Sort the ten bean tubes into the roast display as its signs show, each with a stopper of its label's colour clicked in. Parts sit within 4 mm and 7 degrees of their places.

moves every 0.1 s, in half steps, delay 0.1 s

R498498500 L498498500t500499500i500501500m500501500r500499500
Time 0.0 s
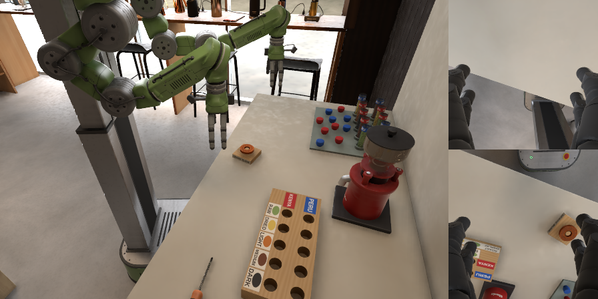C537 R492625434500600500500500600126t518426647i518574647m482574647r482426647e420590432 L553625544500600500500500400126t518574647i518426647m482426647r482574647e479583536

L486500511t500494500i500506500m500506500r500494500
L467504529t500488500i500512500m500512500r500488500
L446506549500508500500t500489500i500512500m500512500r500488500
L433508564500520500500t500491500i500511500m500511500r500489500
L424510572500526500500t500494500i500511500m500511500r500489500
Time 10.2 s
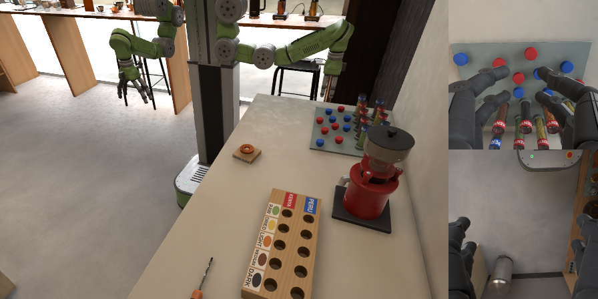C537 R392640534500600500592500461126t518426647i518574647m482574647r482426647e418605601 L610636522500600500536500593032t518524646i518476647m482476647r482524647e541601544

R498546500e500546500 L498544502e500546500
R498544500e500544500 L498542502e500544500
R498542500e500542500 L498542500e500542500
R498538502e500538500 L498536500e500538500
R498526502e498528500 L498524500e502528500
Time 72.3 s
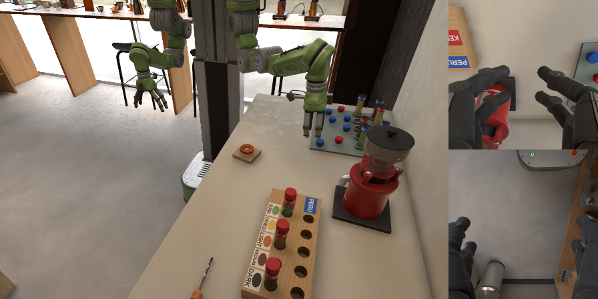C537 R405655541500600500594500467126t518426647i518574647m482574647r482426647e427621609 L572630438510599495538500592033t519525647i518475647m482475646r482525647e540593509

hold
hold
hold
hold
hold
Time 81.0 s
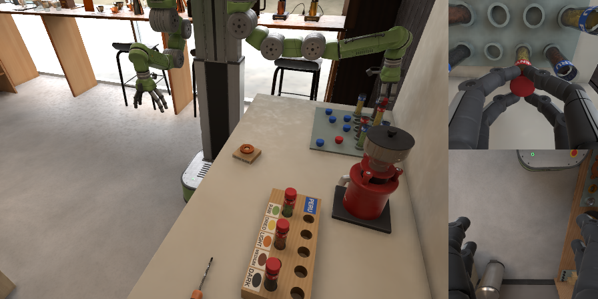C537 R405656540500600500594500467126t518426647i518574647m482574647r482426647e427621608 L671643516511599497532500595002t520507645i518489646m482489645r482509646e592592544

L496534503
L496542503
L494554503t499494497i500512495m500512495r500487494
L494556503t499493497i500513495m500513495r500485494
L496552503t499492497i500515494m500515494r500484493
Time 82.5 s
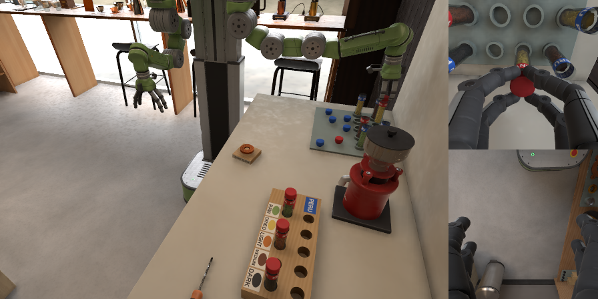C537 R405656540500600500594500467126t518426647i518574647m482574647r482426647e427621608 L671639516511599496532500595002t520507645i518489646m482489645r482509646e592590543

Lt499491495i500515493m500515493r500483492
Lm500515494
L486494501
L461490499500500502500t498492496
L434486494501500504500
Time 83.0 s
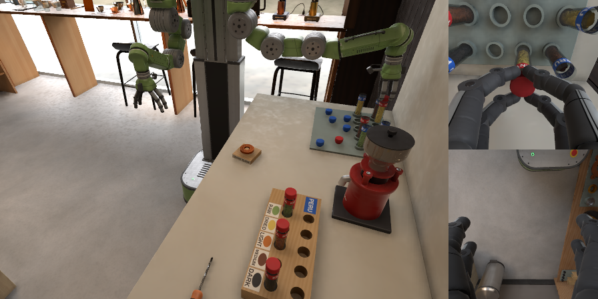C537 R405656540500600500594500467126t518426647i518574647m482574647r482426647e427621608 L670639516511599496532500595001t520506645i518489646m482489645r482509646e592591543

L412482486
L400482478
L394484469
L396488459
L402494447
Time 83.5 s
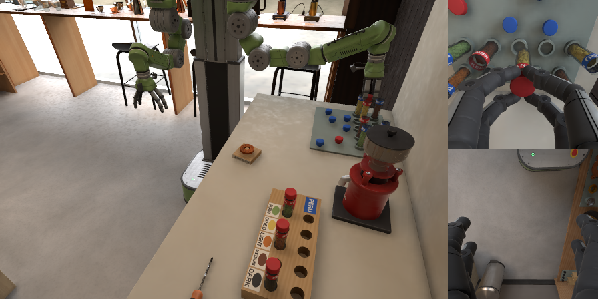C537 R405656540500600500594500467126t518426647i518574647m482574647r482426647e427621608 L648635511510599496532500595001t520506645i518489646m482489645r482509646e576600543

L410500434
L419502420
L426502412
L431500407
L432500409
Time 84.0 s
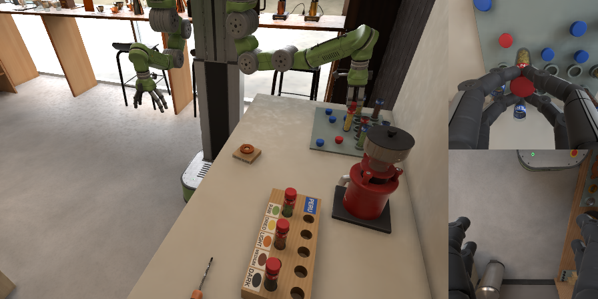C537 R405656540500600500594500467126t518426647i518574647m482574647r482426647e427621608 L626635492510599497532500595001t520506645i518489646m482489645r482509646e562601537

L428498412
L423498419
L416498424
L411498429
L408500434
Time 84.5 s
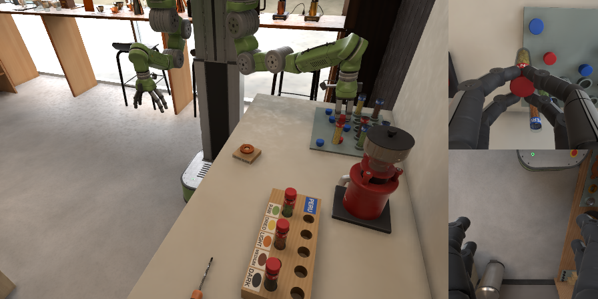C537 R405656540500600500594500467126t518426647i518574647m482574647r482426647e427621608 L606636469510600497532500595001t520506645i518489646m482489645r482509646e553599527

L405498439
L402496445
L401492450
L400492458
L405486463
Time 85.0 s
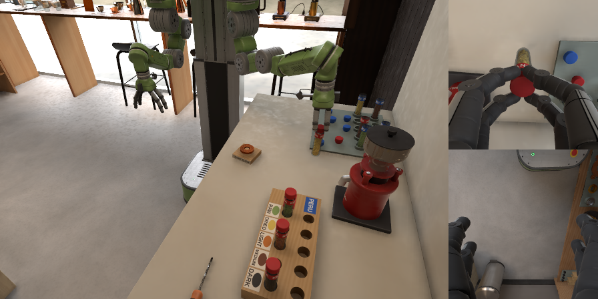C537 R405656540500600500594500467126t518426647i518574647m482574647r482426647e427621608 L581636453510599497532500595001t520506645i518489646m482489645r482509646e542596520

L411484472e464496484
L419480479e467496486
L433482488
L452484495
L475490499
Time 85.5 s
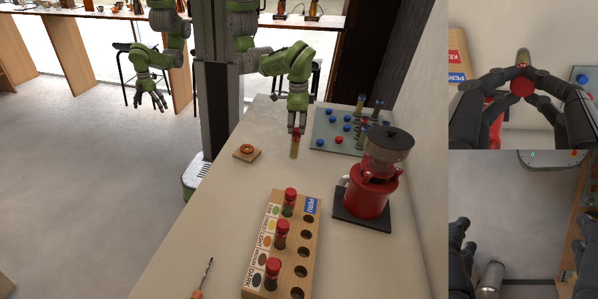C537 R405656540500600500594500467126t518426647i518574647m482574647r482426647e427621609 L559632445510599497532500595001t520506645i518489646m482489645r482509646e533594517

hold
hold
hold
hold
hold
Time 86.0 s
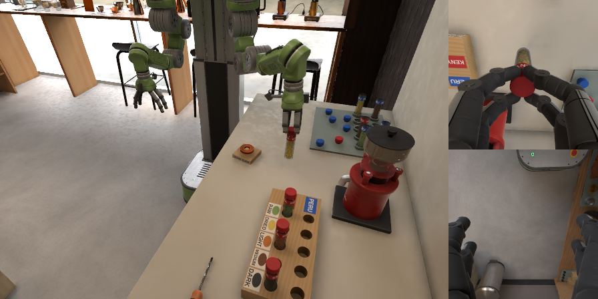C537 R405656540500600500594500467126t518426647i518574647m482574647r482426647e427621609 L556631444509600497532500595001t520506645i518489646m482489645r482509646e531593517

L500494502
hold
hold
L499498504
hold
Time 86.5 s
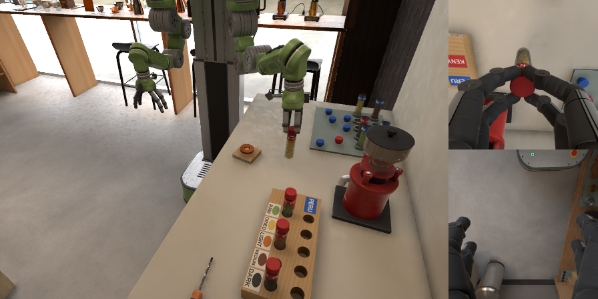C537 R405656540500600500594500467126t518426647i518574647m482574647r482426647e427621609 L556631444509600497532500595001t520506645i518489646m482489645r482509646e532593517

B502500500
B508499500
B518498499
B529497499
B539497499
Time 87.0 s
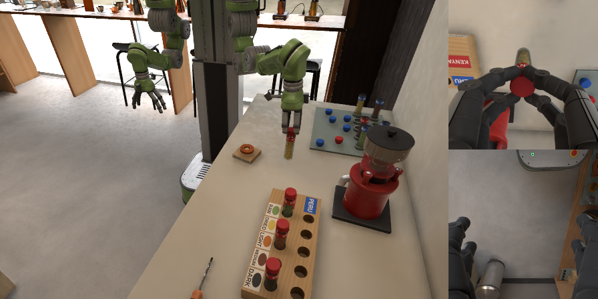C537 R403655537499600500594500467126t518426647i518574647m482574647r482426647e425621605 L554630441509600496532501595001t520506645i518489646m482489645r482509646e530593514

B546496499
B552495498
B555494498
B556494499
B554495499
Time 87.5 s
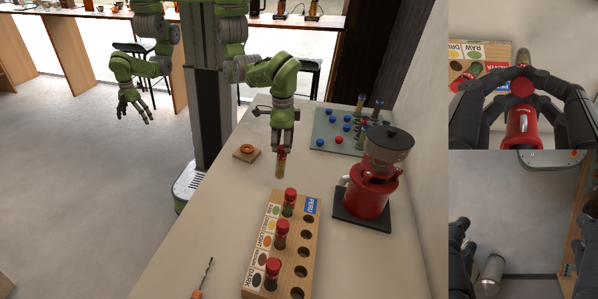C537 R391656512500600500594500467126t518426647i518574647m482574647r482426647e415621583 L542631415509600497533500595001t520506645i518489646m482489645r482509646e519593491

B551495499
L501498504500500500500 B545495498
B537496499
B528498499
B518499499
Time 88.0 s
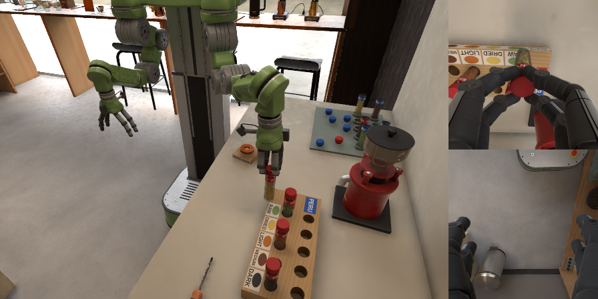C537 R381656490500600500594500466126t518426647i518574647m482574647r482426647e404621560 L530631393509600497533499594001t520506645i518489646m482489645r482509646e508593468

B508499500
hold
hold
L499496504
hold
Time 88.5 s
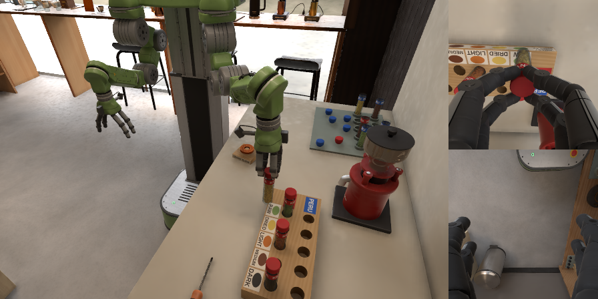C537 R380655488500600500594500466126t518426647i518574647m482574647r482426647e402621556 L530630391509600497533500594001t520506645i518489646m482489645r482509646e506593464

hold
hold
hold
hold
hold
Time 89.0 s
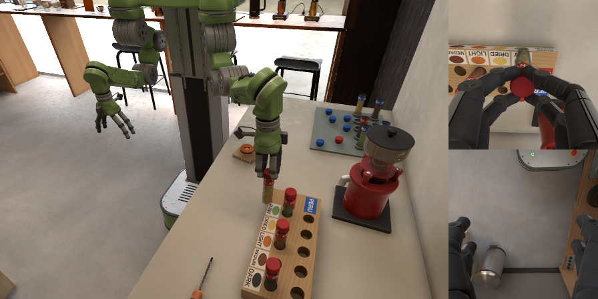C537 R379656487500600500594500466126t518426647i518574647m482574647r482426647e402621556 L529631390509600497533500594001t520506645i518489646m482489645r482509646e506593463

hold
hold
L503500473
L508502446
L517506430500504500500
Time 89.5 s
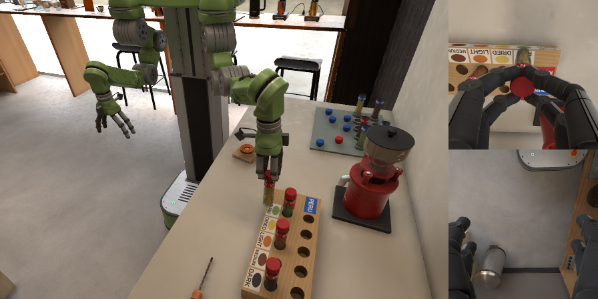C537 R379656488500600500594500466126t518426647i518574647m482574647r482426647e402621556 L530631387509600497533500594001t520506645i518489646m482489645r482509646e506592461

L525508430498508500500
L532510443498508498500
L533508459498508498500
L523504479
hold
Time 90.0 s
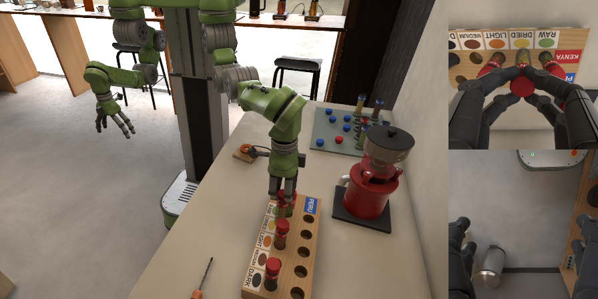C537 R380656487500600500594500466126t518426647i518574647m482574647r482426647e402621556 L537634371509600497538499592001t520506645i518489646m482489645r482509646e511588447

hold
hold
hold
hold
L506502499
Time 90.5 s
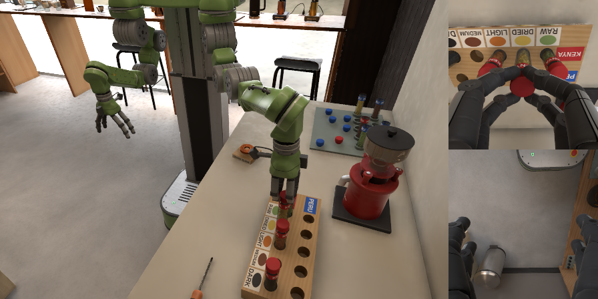C537 R379656487500600500594500466126t518426647i518574647m482574647r482426647e402621556 L538634371509600496539500592001t520506645i518489646m482489645r482509646e512588446

L509506496
L508506498
L502510502
L498514502
L499520504
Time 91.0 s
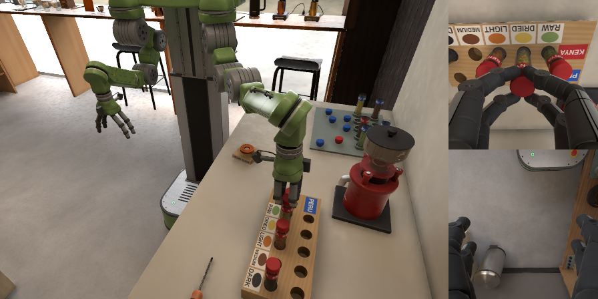C537 R380656487500600500594500466126t518426647i518574647m482574647r482426647e402621556 L539637370509600496539500592001t520506645i518489646m482489645r482509646e513588445

L499526504
L499528504
L498526502
L498524502
L499514504
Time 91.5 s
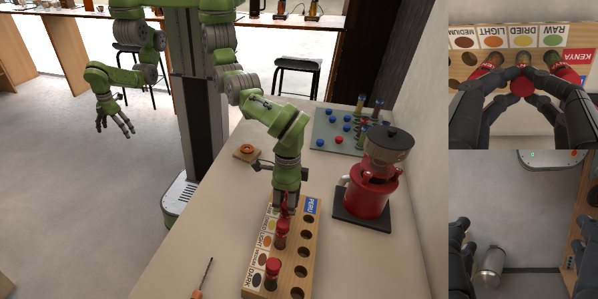C537 R379656487500600500594500466126t518426647i518574647m482574647r482426647e402621556 L539644370509600497539500592001t520506645i518489646m482489645r482509646e513593446

hold
hold
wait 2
Lt499498498i500509496m500508496r500491495
Lt499509501i500496500m500496500r500505500
Lt499517502i500488501m500487501r500514501
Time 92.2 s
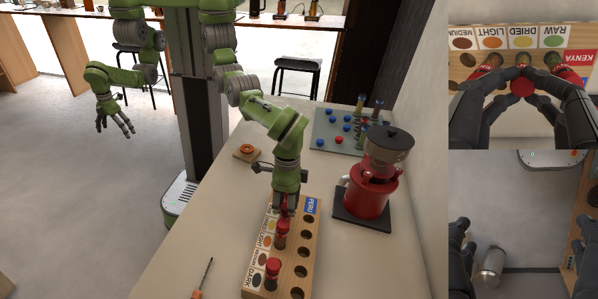C537 R379656488500600500594500466126t518426647i518574647m482574647r482426647e402621556 L539645370509600496539500592002t520507645i518489645m482489645r482509646e513594446

Lt499517502i500485502m500485502r500515501
Lt498516502r500514501
Lt499508501i500495501m500495501
Lt500501500i500499500m500499500r500501500
L498494502t500498500
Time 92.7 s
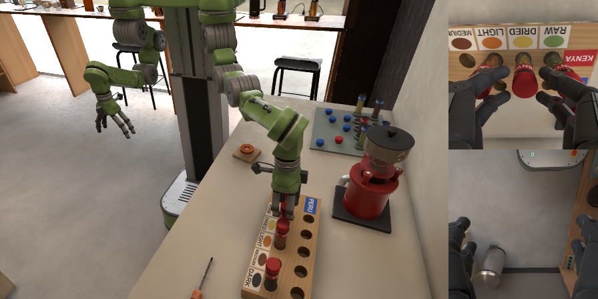C537 R379656487500600500594500466126t518426647i518574647m482574647r482426647e402621556 L539646370509600496539500592036t518527647i518475647m482475647r482527647e512594446

L498478502t500497500
L502460508500500502500
L511456526r500499500
L524462548500500502500
L536474569500500502500e515518544
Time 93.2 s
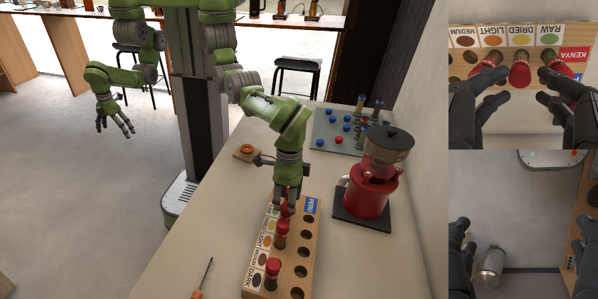C537 R379656487500600500594500466126t518426647i518574647m482574647r482426647e402621556 L540639372508600496539500592033t518524647i518476647m482475647r482525646e513591447

L544486583
L551500594502498502500
L554506600503498504500
L554516602503498504500
L554522602
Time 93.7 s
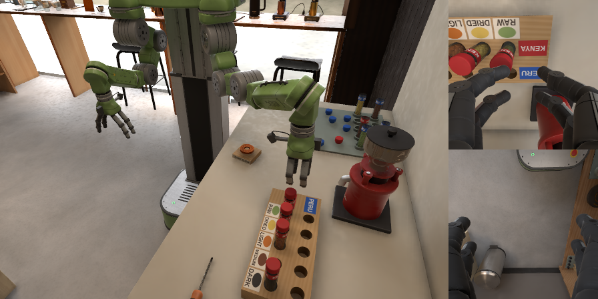C537 R379656488500600500594500466126t518426647i518574647m482574647r482426647e402621556 L552637393507600496538501593033t518524647i518476647m482475647r482525646e517597463

L554526602502498502500
L554530600
L553532598502498502500
L551532598503496504500
L549532598
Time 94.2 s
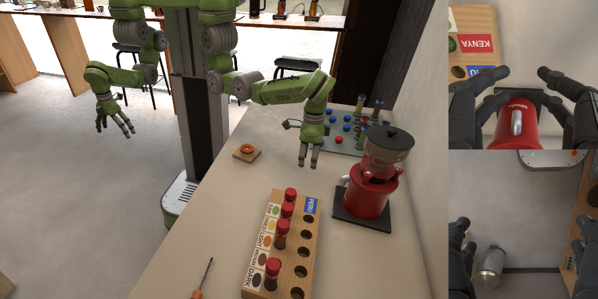C537 R379656488500600500594500466126t518426647i518574647m482574647r482426647e402621556 L567644419505600497537501593033t518524647i518476647m482475647r482525646e519606480

L549532598502498502500
L549530598502498502500
L548530601502498502500e508532541
L546532601502496502500
L546532599
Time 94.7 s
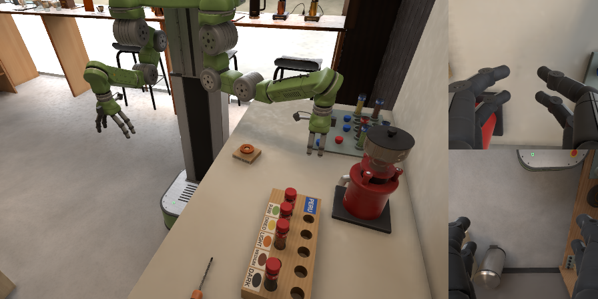C537 R379656488500600500594500466126t518426647i518574647m482574647r482426647e402621556 L580653445503600498534501594033t518524647i518476647m482475647r482525646e521613493

L547530599
L547530599502498502500
L542528594
L539524584
L532520569502500500500
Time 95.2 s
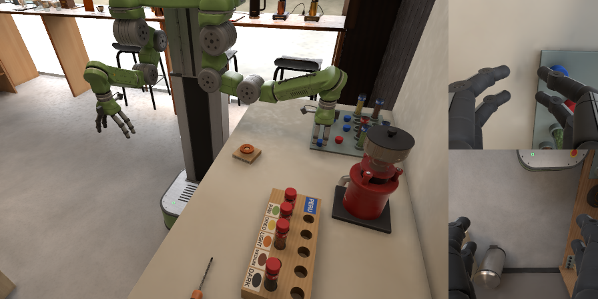C537 R380656488500600500594500466126t518426647i518574647m482574647r482426647e402621556 L592661471501600499532501595033t518524647i518476647m482475647r482525646e524619502

L524514552
L512508528
hold
L498498500
L498498500500498500500
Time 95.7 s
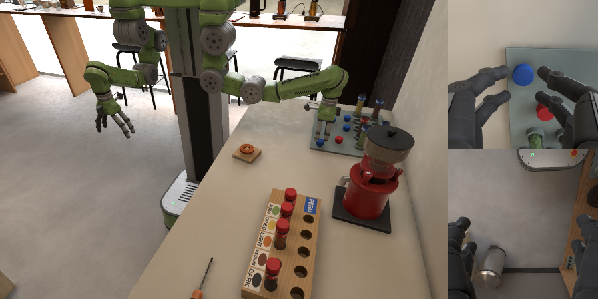C537 R380656488500600500594500466126t518426647i518574647m482574647r482426647e402621556 L598665482500600499532500595033t518524647i518476647m482475647r482525646e526621505

hold
hold
hold
hold
L498498500
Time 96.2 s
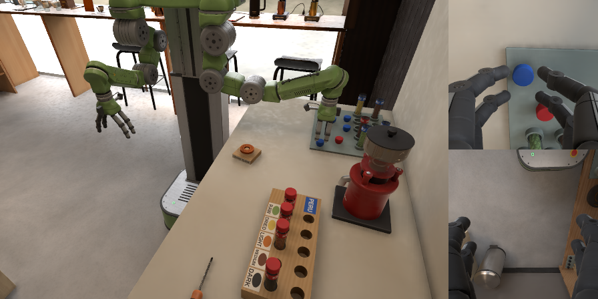C537 R380656488500600500594500466126t518426647i518574647m482574647r482426647e402621556 L598665482500600500532500595033t518524647i518476647m482475647r482525646e526621505

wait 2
L498498500
L498502500t500496500i500504500m500503500r500497500
L498518500t500494500i500505500m500505500r500495500
L498532500i500505500
L498530500t500494500i500505500m500505500r500495500
L498520502t500494500i500505500m500505500r500495500
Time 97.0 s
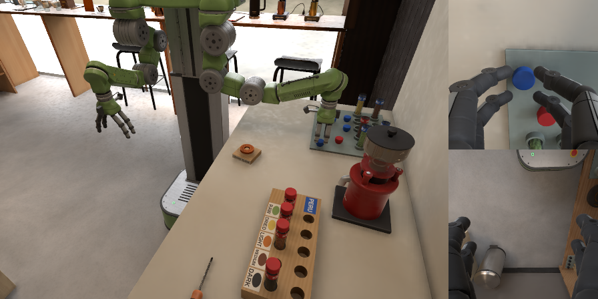C537 R380656488500600500594500466126t518426647i518574647m482574647r482426647e402621556 L598669482500600499532500595023t518519647i518480647m482479647r482521646e526623505

Lt500494500i500505500m500505500r500495500
L498502502t500494500i500505500m500505500r500495500
L498500500t500494500i500505500m500505500r500495500
Lt500499500i500505500m500501500r500495500
Li500506500m500499500r500498500
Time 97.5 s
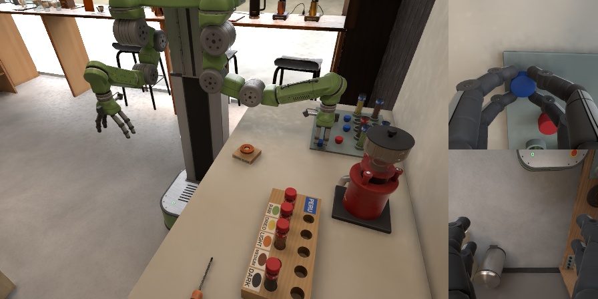C537 R380656488500600500594500466126t518426647i518574647m482574647r482426647e402621556 L598672482500600499532500595009t518511647i518486647m482485647r482514647e526625505

Li500506499r500500499
L500492500i500507499
L500468502t500497499i500504498m500502499r500497499
L506438501t500492497i500510496m500510497r500490497
L526418497t500488495i500516492m500516494r500483494
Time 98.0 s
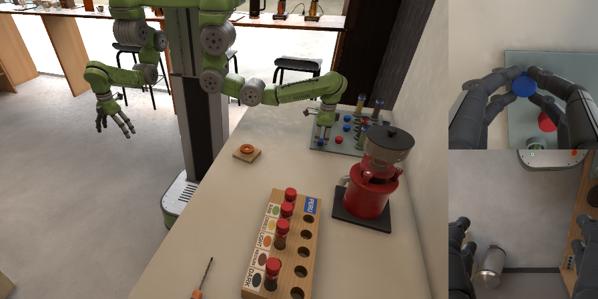C537 R380656488500600500594500466126t518426647i518574647m482574647r482426647e402621556 L598669482500600500532500595006t518512647i518490648m482485647r482515647e526623505

L550410495t500489495i500517492m500516494r500483493
L568410491t500492496i500512494m500511495r500487495
L577418489
L588428489i500512494m500510495r500487494
L591438489t499493497i500513494m500512495r500485494
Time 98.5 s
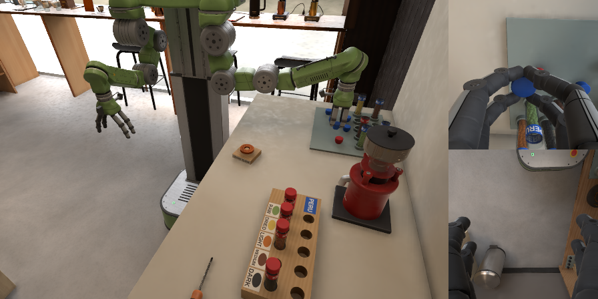C537 R380656488500600500594500466126t518426647i518574647m482574647r482426647e402621556 L612647480500600500532500595000t519506645i518493646m482489645r482511646e541606501

L591456489t499492496i500515492m500514494r500483492
L586476490t499491496i500516492
L571500490r500483492
L554514494
L528514497
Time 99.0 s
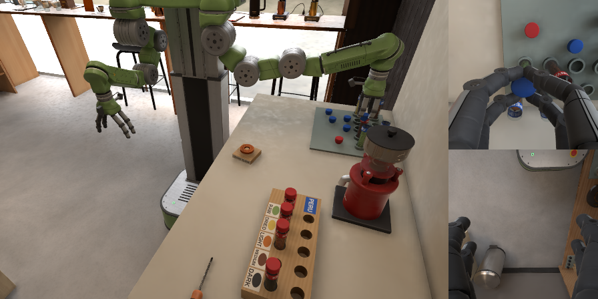C537 R380656488500600500594500466126t518426647i518574647m482574647r482426647e402621556 L635638477499600500532501595000t519506645i518494646m482489645r482511646e562591497

hold
L498502500t499493497i500513494m500512495r500485494
Lt499495498i500511495m500509496r500488495
L498502502
L498508502
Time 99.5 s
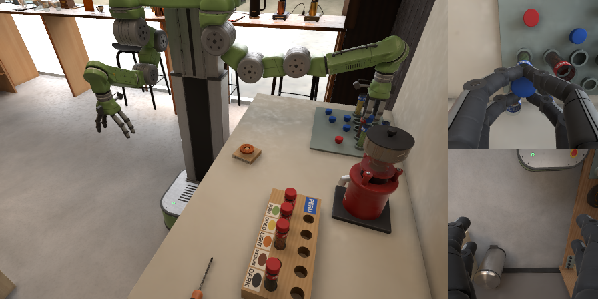C537 R379656488500600500594500466126t518426647i518574647m482574647r482426647e402621556 L638640477500600499532500595000t519506645i518493646m482489645r482512646e565591496

L498514502
L496518501
L496520501
L498528500
L496534503
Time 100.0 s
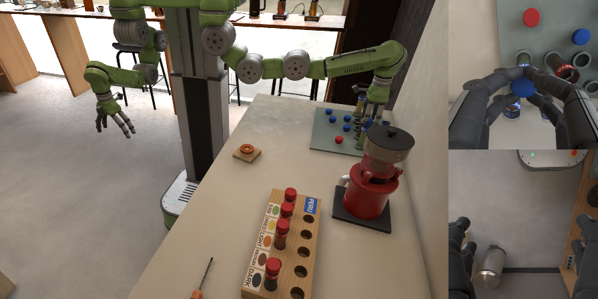C537 R380656488500600500594500466126t518426647i518574647m482574647r482426647e402621556 L638644477500600500532500595000t519506645i518493646m482489645r482512646e564594497

L494544503
L494558503t499494497i500513494m500511495r500485494
L496560501t499493496i500515493m500513495r500483493
L496550501503500506500t499492496i500516492m500515494r500482493
L498524500i500516493
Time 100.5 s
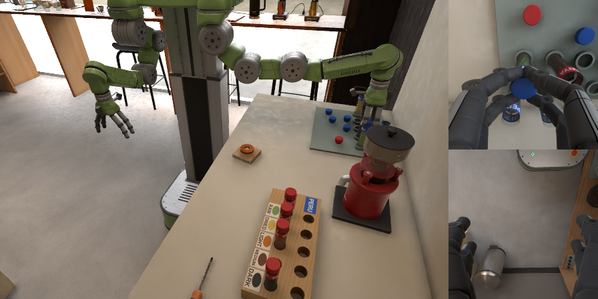C537 R378656488500600500594500466126t518426647i518574647m482574647r482426647e402621556 L638646477503600498532501595000t519505644i518493645m482488644r482512645e564596497

L500496500
L500480500
L498466500
L494458501t499496498i500511495m500510496r500488495
L493466503
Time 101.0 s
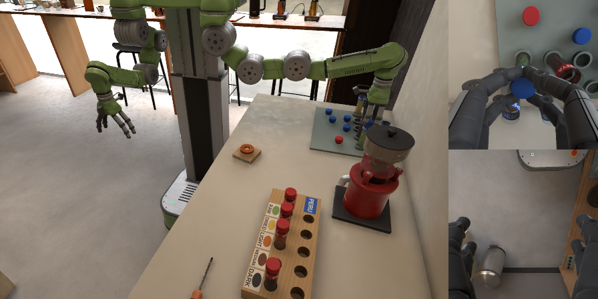C537 R380655487499600500594501466126t518426647i518574647m482574647r482426647e402621556 L639644476500600500532500595000t520505644i518493645m482489645r482511646e565593496

L496484503r500488495
L500494502
Lt499494497i500513494m500512495r500486494
Lt499493497i500515493m500514494r500484493
Lt499492496i500517492m500515493r500482492
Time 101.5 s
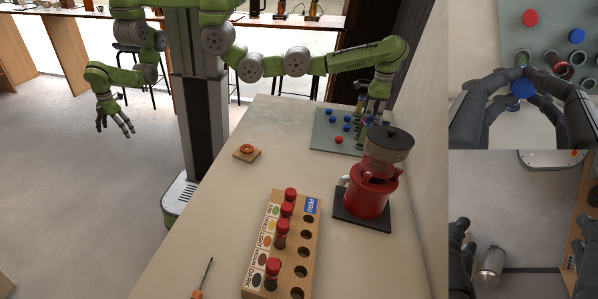C537 R380656488500600500594500466126t518426647i518574647m482574647r482426647e402621556 L638640477500600500532500595000t520506645i518493645m482488645r482512646e565590496

hold
L484496493
L465498476
L445498458
L430496444
